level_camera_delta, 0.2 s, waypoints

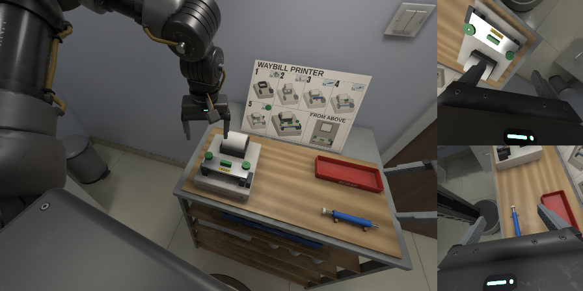R 413 403 210, -67 71 23, 33 0 94, 110. L -33 389 387, 0 100 0, -100 0 -4, 96. Base. Camera 606, 0 75 66, 100 0 0

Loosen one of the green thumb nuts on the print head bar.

R500500500 L500522500501500500460 B500500500
